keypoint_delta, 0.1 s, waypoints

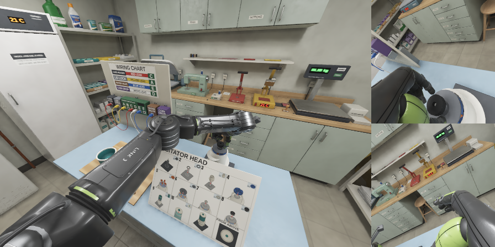R 504 179 143, -60 38 70, 77 4 63, 96, tips 15 -12 123, 21 106 124, 4 106 125, -13 107 122, -28 104 102. L 184 431 496, -1 100 2, 43 2 -90, 28, tips 15 -17 124, 15 -76 125, 6 -43 74, -10 -40 66, -22 -39 60. Base. Camera 648, 0 53 85, 100 0 0

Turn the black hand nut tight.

R500500500500500500500500500 L501501499505500499490499501t500500500i500500500m500500500r500500500l500501499 B500499501
